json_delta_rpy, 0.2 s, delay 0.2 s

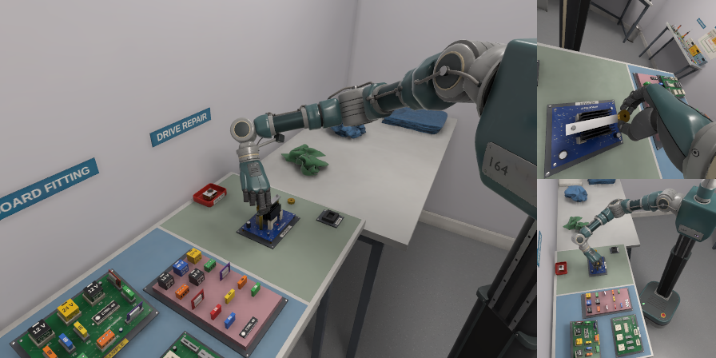R 375 -451 102, 0 -1 -100, -9 100 -1, 18, tips 16 32 124, 24 66 125, 7 65 124, -10 40 61, -21 39 54. Base. Camera 542 304 681, -21 -82 -53, -97 24 1

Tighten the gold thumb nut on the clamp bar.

{"arm": {"position": {"x": -0.2, "y": 0.2, "z": 0.3}, "rotation": {"roll": 0.1, "pitch": -0.2, "yaw": -21.9}, "grip": 0.04, "ring": {"ring_x": 0.1, "ring_y": 0.9, "ring_z": -1.2}, "little": {"little_x": -0.4, "little_y": 1.2, "little_z": -1.4}}}
